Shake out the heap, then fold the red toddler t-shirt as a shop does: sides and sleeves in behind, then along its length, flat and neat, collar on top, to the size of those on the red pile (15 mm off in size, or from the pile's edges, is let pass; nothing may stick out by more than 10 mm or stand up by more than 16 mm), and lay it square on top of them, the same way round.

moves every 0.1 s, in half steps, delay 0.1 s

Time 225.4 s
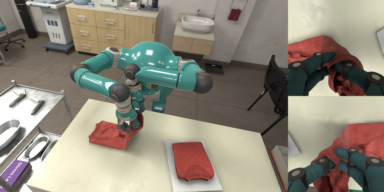C540 R492658378516598508404514523000t500494643i512506644m488506645e428615424 L497658402511599487587484453000t500505641i512493644m488493645e564600397

R457492510500500494500 L457494510498500494500e446472522
R457494510500502494500 L457494510496500495500e444478522
R457498510500502494500 L458496512496500495500
R459500510500500492500 L459500510498500494500
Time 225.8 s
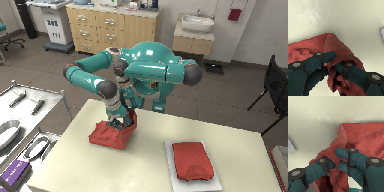C540 R482656380521598508405518524000t500494643i512506644m488506645e419616428 L488656404516598486586479453000t500505641i512493644m488493645e552595401

R459504510500500492500 L459506510498500494500
R457508510500500494500 L457510510498500492500
R457512510500500494500 L457512510498500492500
R459516508500500494500 L460516511498500494500
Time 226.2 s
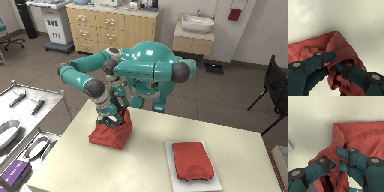C540 R473657382526596507406524524000t500494643i512506644m488506645e410618433 L479657406521597484585474454000t500505641i512493644m488493645e540596405

R461518509500500494500 L462518511496500495500
R463518508500500494500 L461518509496500495500
R463520508501500496500 L463520508
R463522508501500496500 L465524508499500496500
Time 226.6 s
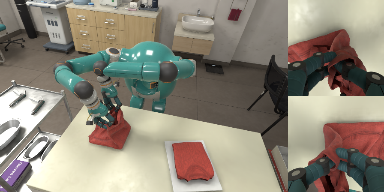C540 R465661384531595507407529524000t500494643i512506644m488506645e402622438 L470661408526595483583469454000t500505641i512493644m488493645e529599410

R467526507501500496500 L467526509499500496500
R469528507501500496500 L467528509497500497500
R476520505 L477522507
Ri500483492
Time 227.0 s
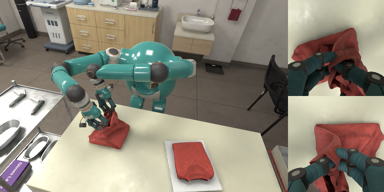C540 R457666386534594508408532524000t500494643i512506644m488506645e397625443 L463666410528594481583466455000t500505641i512493644m488493645e520603415

hold
R502500499 L502498499500500500500
hold
hold
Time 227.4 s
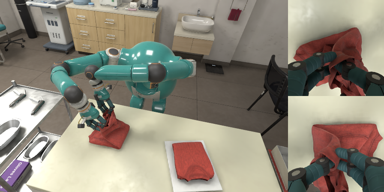C540 R456667386534594508408532524000t500494643i512506644m488506645e396625444 L462667410529594481582466455000t500505641i512493644m488493645e518604415

L500500500
hold
R498502501499500498500 L496504501500498500500
R488512501499500496500 L487512504498496499500
R478520502499500496500 L477518507495494497500
R476522503499500496500 L476522509495494495500
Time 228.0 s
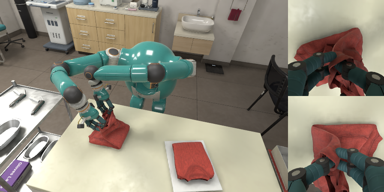C540 R455668386536593508409533524000t500494643i512506644m488506645e395626445 L460668411529594481583465456000t500505641i512493644m488493645e517605416

R478522504500500494500e486504516 L477524508495494497500
R480524504500502494500 L479524506495496497500
R480526504499502496500 L481524505495496497500
R480526504499500496500 L481526505496496495500
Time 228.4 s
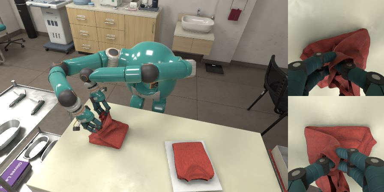C540 R450673387539592507410537524000t500494643i512506644m488506645e392628449 L455673412532592478584461461000t500505641i512493644m488493645e510610422

R482526503498500494500 L481528505498498494500
R482528503498500494500 L483530505499500496500
R485530504498500494500 L485530504499500496500
R487530504498502494500 L485530504498500494500
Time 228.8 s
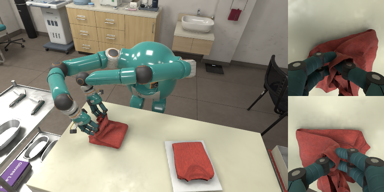C540 R446679388543590506412540524000t500494643i512506644m488506644e390631452 L451679413536590477583458463000t500505641i512493644m488493645e504616428

R488526503498502494500 L487526504498500494500
R492512502 L494514502
R498502499 L500504500
hold
